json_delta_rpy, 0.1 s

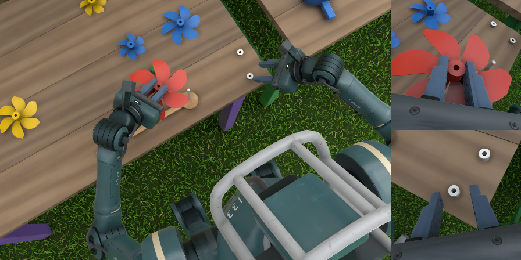R 426 -192 51, 47 49 -73, 72 -70 0, 36. L 471 92 134, 48 -68 -55, -82 -58 1, 21. Base. Camera 132 137 1119, 20 -9 -98, -40 -92 0

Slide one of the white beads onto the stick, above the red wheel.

{"left": {"position": {"x": -0.3, "y": -0.8, "z": -0.4}, "rotation": {"roll": 0.0, "pitch": -0.5, "yaw": 0.0}, "grip": 0.14}}
